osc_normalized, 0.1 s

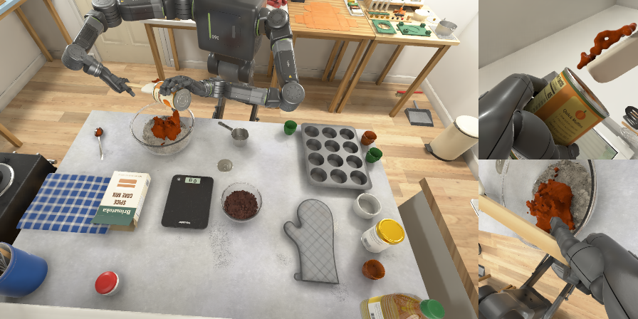R 409 -259 213, -80 55 -24, 47 33 -82, 0, tips 65 98 76, 23 44 58, 5 45 53, -13 42 47, -28 38 45. L 546 -7 304, 97 -20 -16, -8 34 -94, 57, tips 17 -10 124, 21 -84 124, 4 -81 125, -12 -82 121, -28 -87 109. Base. Camera 1067 416 865, -55 -17 -82, -35 94 4

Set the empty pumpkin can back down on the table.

[0.014, -0.016, 0.003, -0.050, -0.122, -0.019, 1.00, 0.000, 0.000, 0.000, 0.000, 0.000, 0.000, 0.000, 0.000, 0.000, 0.000, 0.000, 0.000, 0.000, 0.000, 0.000, 0.003, 0.000, -0.011, 0.021, 0.085, 0.014, 0.12, 0.000, 0.000, 0.000, 0.000, 0.000, 0.000, 0.000, 0.000, 0.000, 0.000, 0.000, 0.000, 0.000, 0.000, 0.000, 0.000, 0.000, 0.000]
